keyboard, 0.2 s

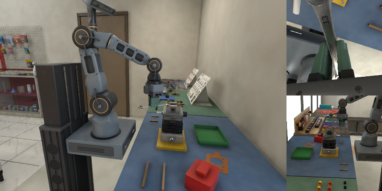R 52 230 731, 0 100 -1, 37 -1 -93, 13. Base. Camera 456, 0 25 97, 100 -1 0

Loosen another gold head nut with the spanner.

> a9 r5 s6 x12
